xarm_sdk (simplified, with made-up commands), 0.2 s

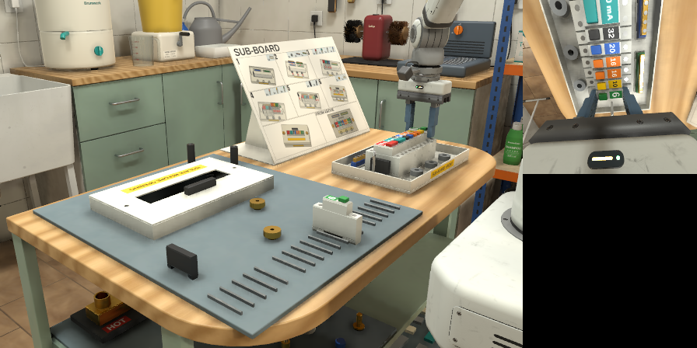R 452 -435 73, 0 0 -100, 100 -4 0, 44. Base. Camera -10 674 373, 62 -71 -34, -76 -65 -1
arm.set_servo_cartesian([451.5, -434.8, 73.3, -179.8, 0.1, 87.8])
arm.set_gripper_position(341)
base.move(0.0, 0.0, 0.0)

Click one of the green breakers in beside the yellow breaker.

arm.set_servo_cartesian([451.6, -434.9, 60.1, -179.8, 0.0, 87.8])
arm.set_gripper_position(267)
